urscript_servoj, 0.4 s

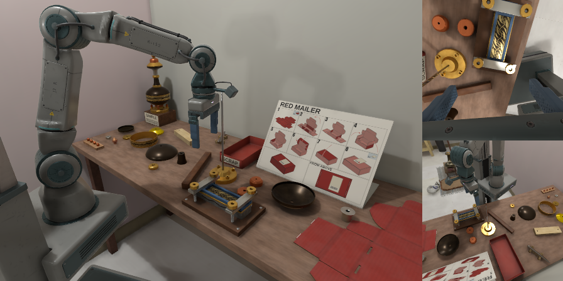R joints 38 11 -33 101 6 71 25, 232 -405 225, 0 1 -100, -99 13 1, 110. Torso joints 375. Base. Camera -451 -653 528, 87 29 -40, 31 -95 -3
servoj([0.6707, 0.1933, -0.5740, 1.7577, 0.1091, 1.2307, 0.4319])
rq_move(0)
set_torso([0.375])
set_base([0.000, 0.000, 0.0000])

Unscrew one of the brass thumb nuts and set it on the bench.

servoj([0.7242, 0.2940, -0.6299, 1.7401, 0.1833, 1.1755, 0.5965])
